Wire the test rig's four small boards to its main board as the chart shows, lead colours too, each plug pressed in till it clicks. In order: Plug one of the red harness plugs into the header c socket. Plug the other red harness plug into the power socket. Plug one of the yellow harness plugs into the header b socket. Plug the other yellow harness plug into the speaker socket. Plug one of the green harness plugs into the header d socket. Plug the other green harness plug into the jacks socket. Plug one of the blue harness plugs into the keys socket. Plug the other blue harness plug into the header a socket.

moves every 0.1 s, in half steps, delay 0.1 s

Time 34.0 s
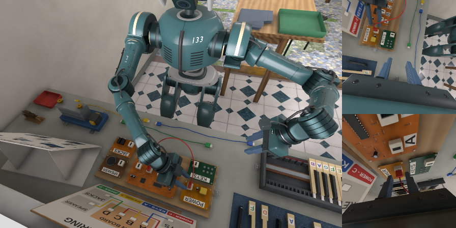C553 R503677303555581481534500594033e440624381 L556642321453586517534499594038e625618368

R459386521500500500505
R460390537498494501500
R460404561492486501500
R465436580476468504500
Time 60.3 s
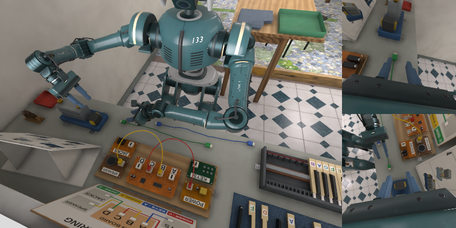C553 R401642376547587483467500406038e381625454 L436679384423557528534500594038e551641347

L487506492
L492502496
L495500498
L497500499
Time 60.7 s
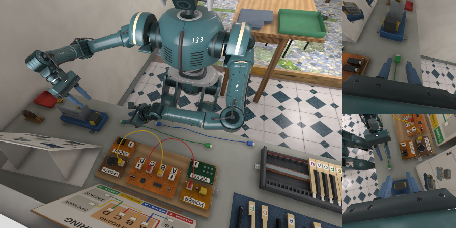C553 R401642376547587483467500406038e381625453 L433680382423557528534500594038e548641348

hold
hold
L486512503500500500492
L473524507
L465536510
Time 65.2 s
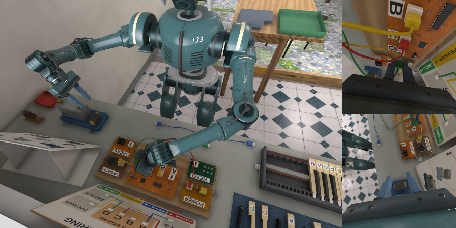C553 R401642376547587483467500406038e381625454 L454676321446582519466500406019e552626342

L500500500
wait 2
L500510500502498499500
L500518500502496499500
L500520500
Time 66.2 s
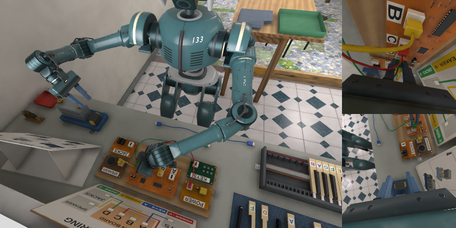C553 R401642376547587483467500406038e381625454 L454680321445582519468501405019e552628343

L498528501
L498534501
L498540501
L498532501
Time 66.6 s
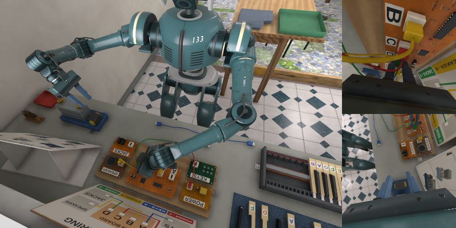C553 R401642376547587483467500406038e381625454 L454682321444581520467501405019e552630343

hold
L500520500
L500508500
L498506501
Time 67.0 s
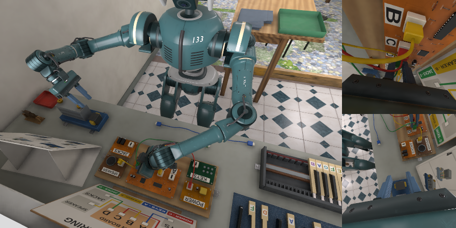C553 R401642376547587483467500406038e381625454 L454682321444581519467500405019e552630343

hold
hold
hold
L500500500500500500500
hold
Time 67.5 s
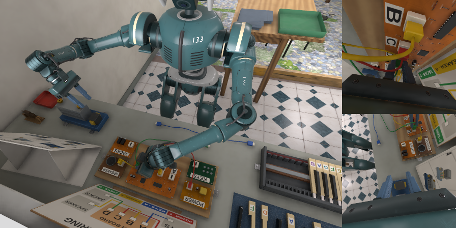C553 R401642376547587483467500406038e381625454 L454682321445581519468500405019e552630343

hold
hold
L500502500500500500514
hold
hold
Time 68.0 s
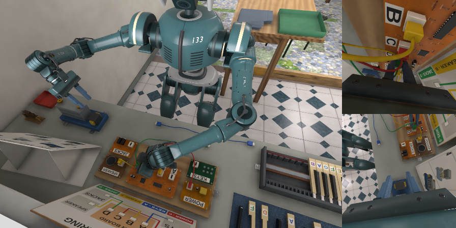C553 R401642376547587483467500406038e381625454 L454682321445581519468500405025e552630343

L499500498
L500498500
R515504499 L506486498
R534510494499500498500 L515468495
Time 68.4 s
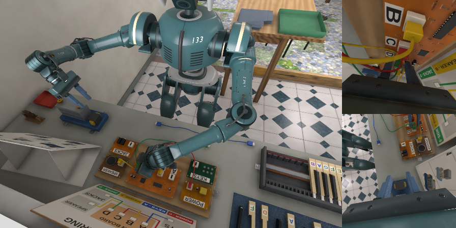C553 R401642376547587483467500406038e381625454 L454682321445581519467500405033e552630343

R564520490497498491500 L530438489
R593530486496496482500 L540410488
R611534484494494477500 L547392488
R617536482493494473500 L549386489499502498505
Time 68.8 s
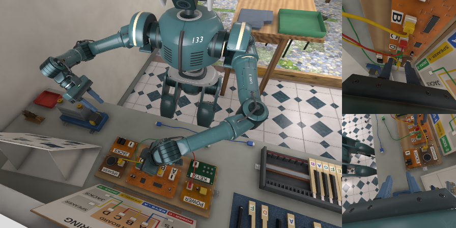C553 R417647374555582482468501405038e382628453 L461667319445581519468500405033e559624341

R619536481492494471500 L561396493492512501500
R621538483491494469500 L576412499482528504500
R621538483490496472500 L580442504470550511500
R621538483491496474500 L570468507458568513500
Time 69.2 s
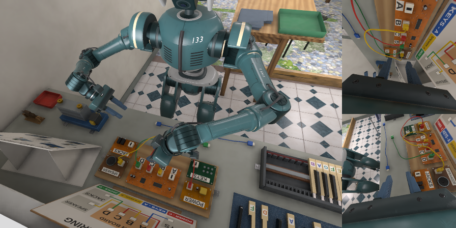C553 R442655370571567481473501404038e385638451 L475646318446582518455490411038e571614340

R622538480493496479500 L562486508450578515500
R622538480496498489500 L558492507448580516500
R625538481 L560496508450580515500
R625538481 L559498511450580515500
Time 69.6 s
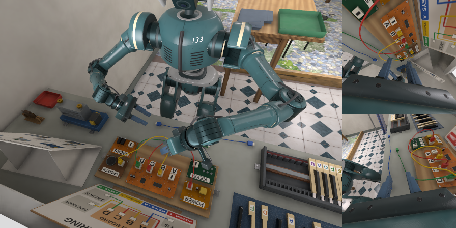C553 R468663366579557480475500403038e392651444 L489642320447583518420458458038e583614342

R622538480 L558500509450582515500
R622540478 L558500509450582515500
R623540476 L558498509452582515500
R622542472 L559498511452582515500
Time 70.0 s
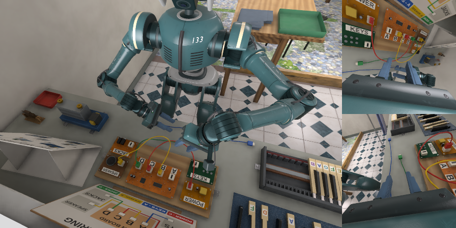C553 R495671362580557480475500403038e404660430 L502642322449584518420446526038e593616345

R608540470 L558498509452582515500
R591536470 L558498509452582515500
R564526471 L558500509454582514500
R539520473 L559500511454584514500
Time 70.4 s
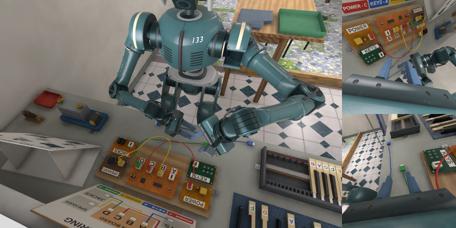C553 R517679356580557480475500403038e420667419 L514642324451585517459460582038e602617350

R521514480 L559498511455582516500
R510510486 L562498512457580515500
R505506490 L563500510464566511500
R502504493 L560500508475546507500
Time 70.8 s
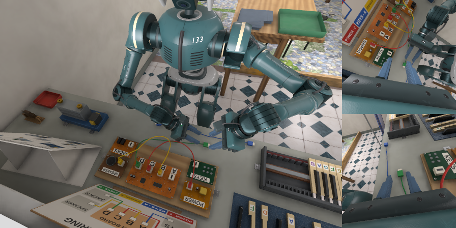C553 R521681352579557479475500403038e426668415 L527642326452586517517490598038e612618356

L548498509487526505500
R502500499 L532498506494512502500
L516500503
hold
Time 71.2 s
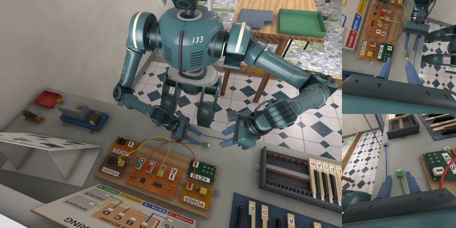C553 R522681351579557479475500403038e427668414 L536641328453587516533500594038e619618362

hold
R511510496500500500492
R525522493
R534536494
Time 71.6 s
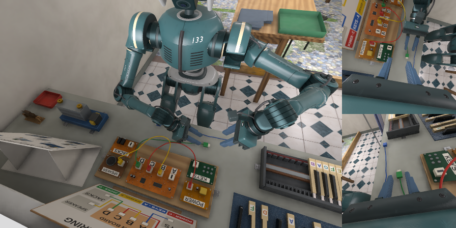C553 R523683351579557479475500403030e427668414 L537642328453587517533500594038e619617362

R534542494
R524534496
R512522498500500500479
R504512499
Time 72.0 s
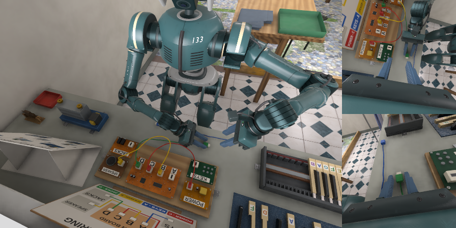C553 R529690350579557480475500403026e433670413 L537642328453587517533500594038e619617362

hold
hold
R500500500
R500486500
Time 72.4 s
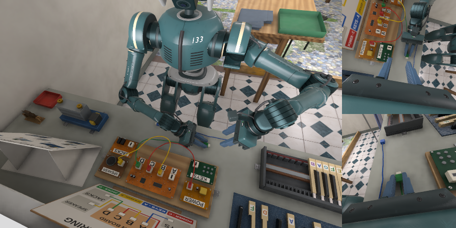C553 R530691350579557479475500403019e434670414 L537641328453587517533500594038e619617362

R500462500
R499426498e498486482
R496400499
R484386502500500500500
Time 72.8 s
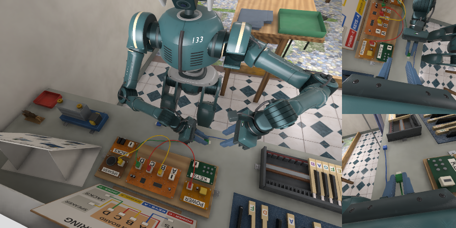C553 R529680349579557479475500403019e433668411 L537642328453587517533500594038e619617362

R465388504
R432408505
R403434509
R384460509
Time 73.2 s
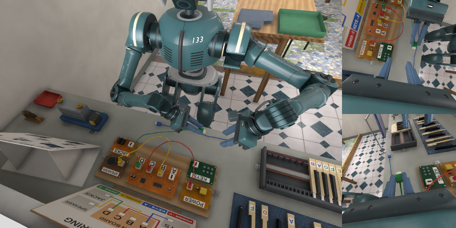C553 R519658350579557479474500403019e427661406 L537642328453587517533500594038e619617362

R376478510502500499500
R374486511508504499500
R380486509518512498500e440486553
R401490508540530494500
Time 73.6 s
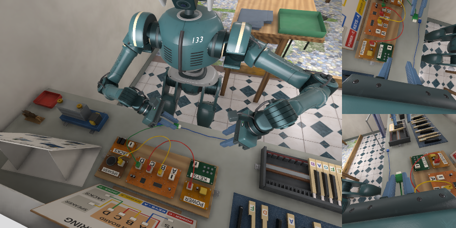C553 R493653353579558479472504404019e410656415 L537641328453587517533500594038e619617362

R424494506561548493500 L500500500
R442496504571558492500
R450494503573560491500
R452496502573562491500
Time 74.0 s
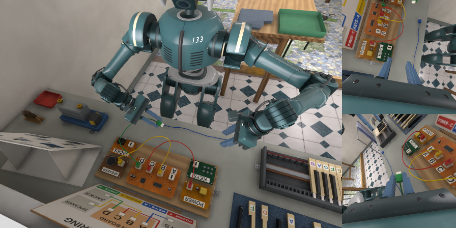C553 R477651354575563479443544430019e402653422 L537642328453587517533500594038e619617362

R452494502571562490500
R453494504569564491500
R453496504569566491500
R452500502567568491500
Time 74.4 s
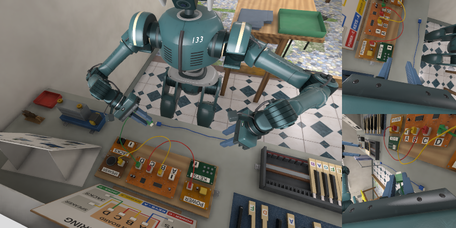C553 R467650355570568479429570492019e397648424 L537641328453587517533500594038e619617362

R452502502567568491500
R453506500565568492500
R455512499562570491500
R457518498561572491500
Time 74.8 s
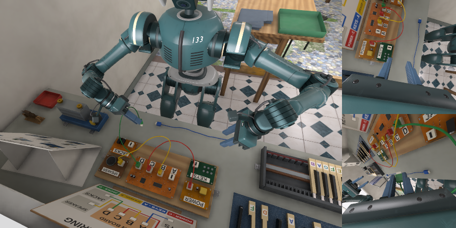C553 R457651355564574480447562558019e393643427 L537641328453587517533500594038e619617362

R460524495561574491500
R464530494559574492500
R467536490557574493500
R470550487552574492500
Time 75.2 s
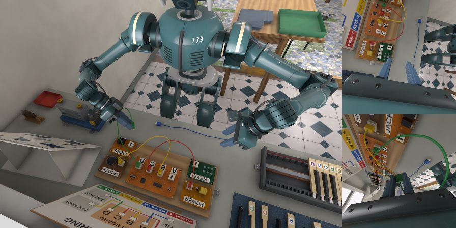C553 R448656354558579480494529596019e391641430 L537641328453587517533500594038e619617362

R471562485547568494500
R473570488530544496500
R477568489512518498500
R487554494
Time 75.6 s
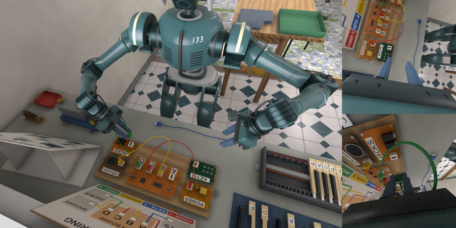C553 R442670351554582480534500594019e391642431 L537641328453587517533500594038e619617362

R494536496
R497520499
R500512500
R500508500
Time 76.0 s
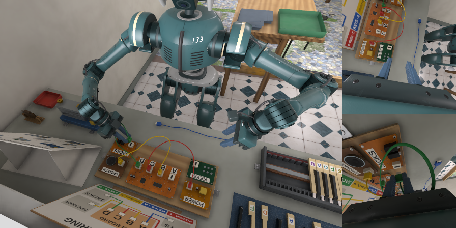C553 R441677351554582480534500594019e392645433 L537641328453587517533500594038e619617362

R500506500
hold
hold
R500500500
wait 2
R497508499501500497500
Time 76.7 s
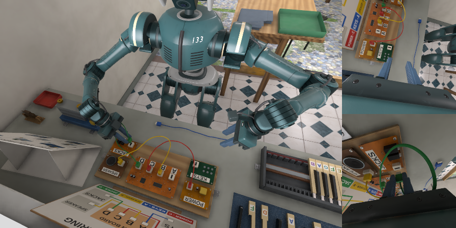C553 R441678351554582480534500594019e392645433 L537641328453587517533500594038e619617362

R495516498503498497500
R497516497
R499512498
R500512500
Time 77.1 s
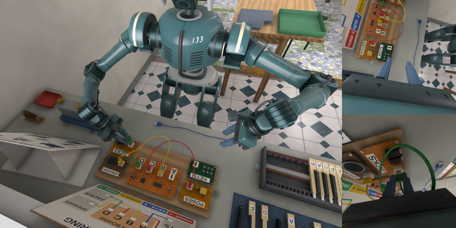C553 R441681350555581482533498594019e393646432 L537641328453587517533500594038e619617362

R501516502
R501520502
R501526502
R500532500
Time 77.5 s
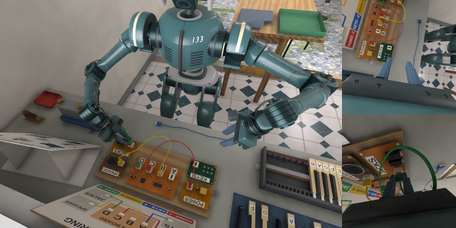C553 R441682350556581481533499594019e393647433 L537641328453587517533500594038e619617362

R500534500e509516501
R501530502
R501528502
R501518502
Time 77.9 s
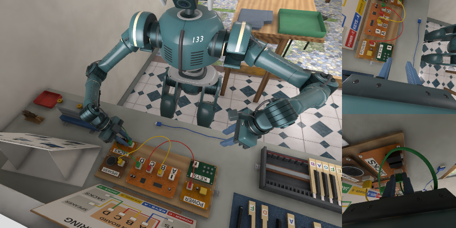C553 R441684350556580480533500594019e394648433 L537641328453587516533500594038e619617362

R501508502
R501506502
hold
hold
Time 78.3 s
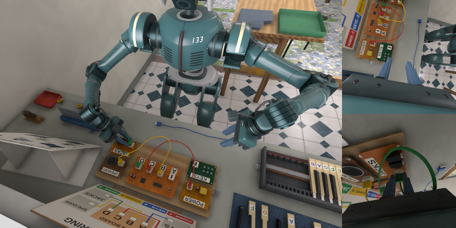C553 R441684350555581481533499594019e394648433 L537641328453587517533500594038e619617362

hold
R500500500500500500500
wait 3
R500500500500500500514
hold
hold
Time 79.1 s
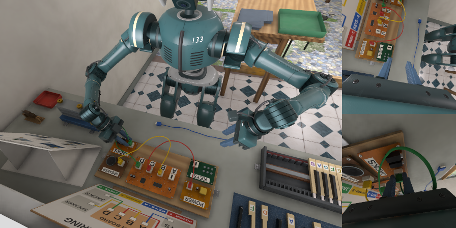C553 R441684350555581481533500594024e394648433 L537641328453587517533500594038e619617362

hold
hold
R492488503502500499500 L494502513
R485472505 L485504529501500504500
R472444510500500500500 L470508553504500511500
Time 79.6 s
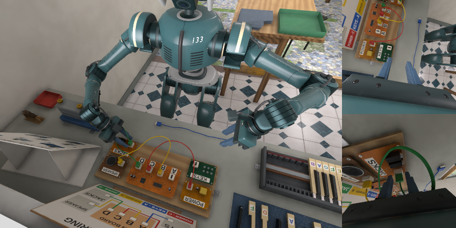C553 R440683350556581481533499594033e393648433 L536642329453587517533500594038e619617362

R462418513 L458512574507498521500
R457398517 L448518588511496530500
R458390519500498500500 L444520594513494536500
R468402518491486503500 L442524593513494538500
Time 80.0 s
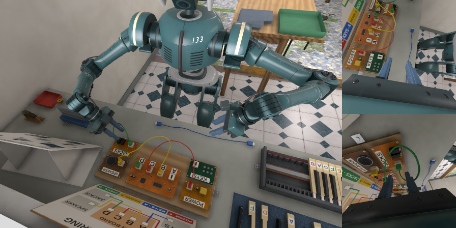C553 R433667353555581481533499594033e389641435 L528644343441578520532500595038e624619368

R477422514479470507500 L439530592511496536500
R487454511469450513500 L434538589509498526500
R493480505457434517500 L428548585506498517500
R498494501452424519500 L422560574
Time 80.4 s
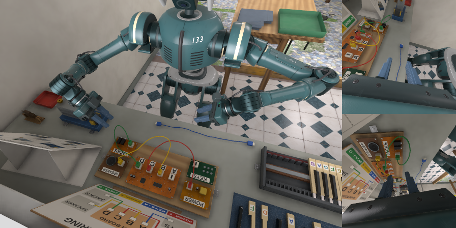C553 R427650356555582481513514598033e386634435 L515651363424561523529500596038e628621373

R501496502452422519500 L422572562e442568455
R499494503452424519500 L419580546e427578456
R497494503450424520500 L416584534e420584465
R497496503452422519500 L423574521e422576477
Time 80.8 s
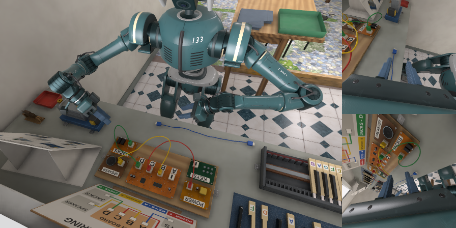C553 R427648357553583482457545578033e387634434 L498666376422557524529500596038e616636365

R499496503454422519500 L432558507e433560484
R499494503454424519500 L448540497e447540489
R499494504454424519500 L463524492e463524492
R499494504455424518500 L478512491e478510493
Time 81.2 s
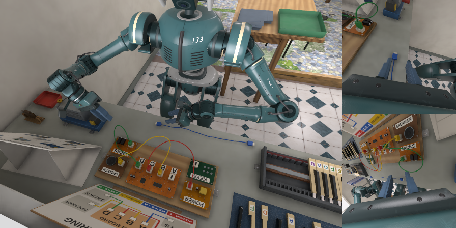C553 R427647357551584482419554523033e387635433 L483678379422557524529499596038e601649361

R499496503457426517505 L487506492
R499496503457428517500 L492502494
R499496504459428517500 L494502496
R499496504459430517500
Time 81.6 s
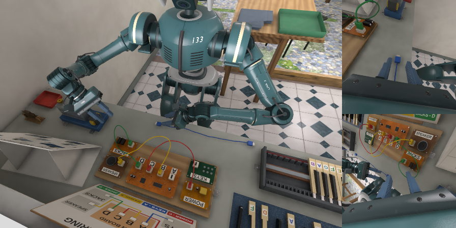C553 R426646358550585483417540461038e387635433 L480680377422558524529500596038e598650360

R499494503461430516500
R498494505463432515500e493484505
R498494507465434515500
R495488523474454511500
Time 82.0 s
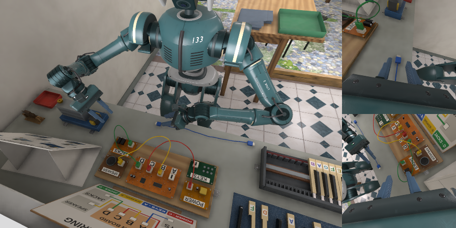C553 R426645359548586483447514416038e387634433 L479680377422558524529500596038e597650360

R495482540487478507500
R495484540496492501500
R497492529
R499498515
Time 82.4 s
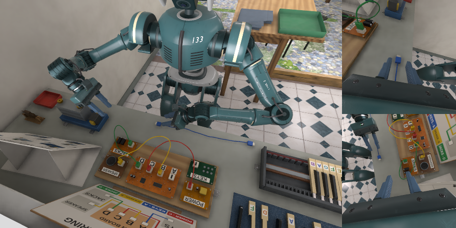C553 R425642366547587483466500406038e385631438 L479680377422558524529500596038e597650360

hold
hold
L487512505501498502492
L474524509
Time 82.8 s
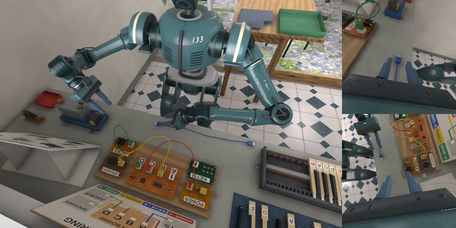C553 R425642367547587484467500406038e384631440 L479680377422558524529500596038e597650360

L466536512500498500500
L467542509
L477536506
L489524504498498501479
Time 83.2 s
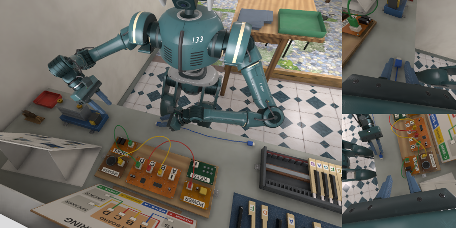C553 R425642367547587484467500406038e384631440 L473687379421557523528500596030e591656361

L496512501
L500504500500500500500
hold
L500500500
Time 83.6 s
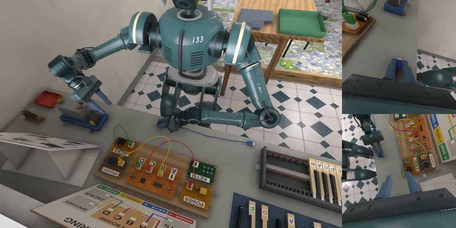C553 R425642367547587484467500406038e384631440 L471690380421557522527500596019e590658362

L498486501
L492466503
L467450514
L439448526
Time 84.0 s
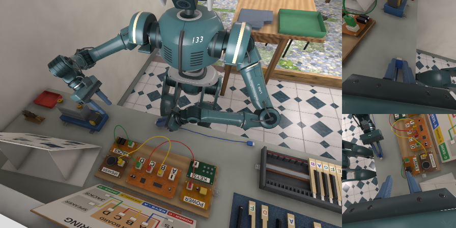C553 R425642367547587484467500406038e384631440 L471687380421557523528500596019e589658361

L410464538
L394480542e381524500
L401480539e387514504
L422470532e408504505
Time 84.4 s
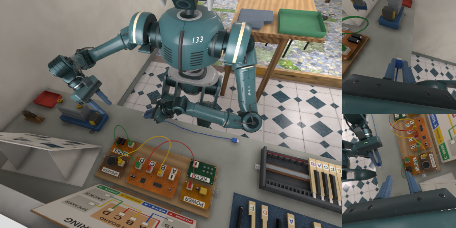C553 R425642367547587484467500406038e384631440 L453679387421557523528500596019e569662360

L464448513e451488492
L507428491
L547418471
L571420454
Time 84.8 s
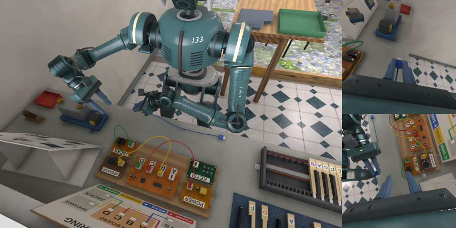C553 R425642367547587484467500406038e384631440 L445669391421557523527500596019e557660358

L585434440
L590452430
L591472421504498499500
L590484417513492495500
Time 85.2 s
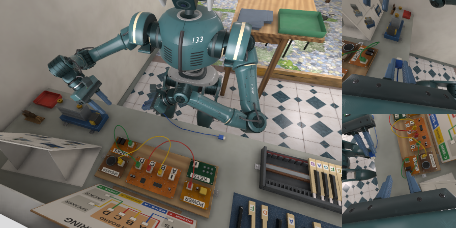C553 R425642367547586484467500406038e384631440 L461654379421557522527500596019e573651352

L580492425535474485500
L567494436555458474500
L553496447563448469500
L547496454567444468500
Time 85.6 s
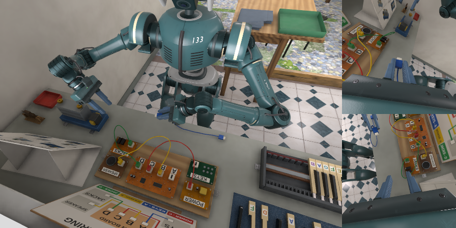C553 R425642367547586484467500406038e384631440 L478651363423560522509475596019e591645353

L546498456567442468500
L544496457565440468500
L544496457563438469500
L543496459563438469500e525470500
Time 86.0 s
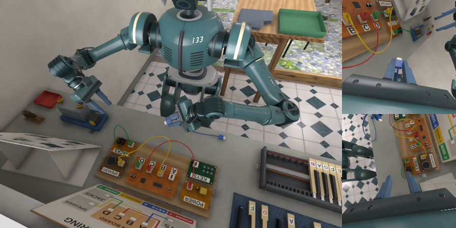C553 R425642367547586484467500406038e384631440 L488650353428566522462436567019e598640354

L544496457561438470500
L544498457559436469500
L542500457559434469500
L543504459557432469500
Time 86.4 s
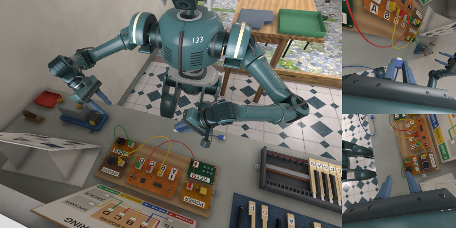C553 R425642367547587484467500406038e384631440 L498649344433571521428431509019e603634354

L542510457557432469500
L540516456555430470500
L534524458553430471500
L533536461551430471500
